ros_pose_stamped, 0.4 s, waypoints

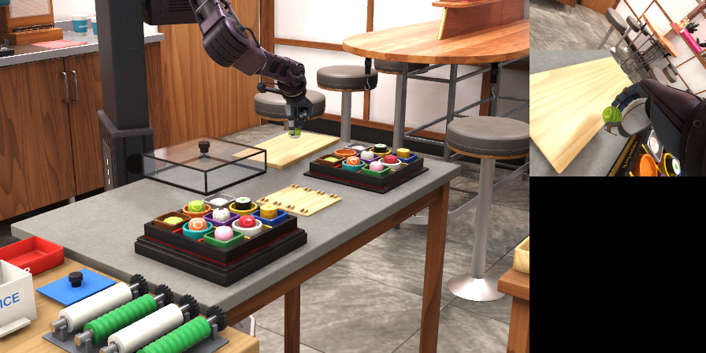R 312 -226 90, 0 0 -100, 63 78 0, 26, tips 13 20 105, 19 59 105, 6 59 105, -9 34 52, -18 33 47. Base. Camera -461 -1998 607, 34 88 -32, 93 -36 -1
pose: {position: {x: 0.3119, y: -0.2257, z: 0.0899}, orientation: {x: 0.334, y: 0.943, z: 0.000, w: 0.001}}
gripper: {position: 0.0263}
thumb: {thumb_x: 0.0127, thumb_y: 0.0198, thumb_z: 0.1049}
index: {index_x: 0.0194, index_y: 0.0588, index_z: 0.1050}
middle: {middle_x: 0.0055, middle_y: 0.0586, middle_z: 0.1054}
ring: {ring_x: -0.0085, ring_y: 0.0343, ring_z: 0.0516}
little: {little_x: -0.0180, little_y: 0.0332, little_z: 0.0467}
base: {forward: 0.0000, left: 0.0000, turn_left: 0.000}

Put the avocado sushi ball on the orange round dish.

pose: {position: {x: 0.3911, y: -0.3159, z: 0.0938}, orientation: {x: 0.372, y: 0.928, z: 0.001, w: -0.001}}
gripper: {position: 0.0113}
thumb: {thumb_x: 0.0127, thumb_y: 0.0250, thumb_z: 0.1041}
index: {index_x: 0.0192, index_y: 0.0572, index_z: 0.1046}
middle: {middle_x: 0.0054, middle_y: 0.0560, middle_z: 0.1048}
ring: {ring_x: -0.0086, ring_y: 0.0345, ring_z: 0.0514}
little: {little_x: -0.0177, little_y: 0.0332, little_z: 0.0466}
base: {forward: 0.0000, left: 0.0001, turn_left: 0.000}
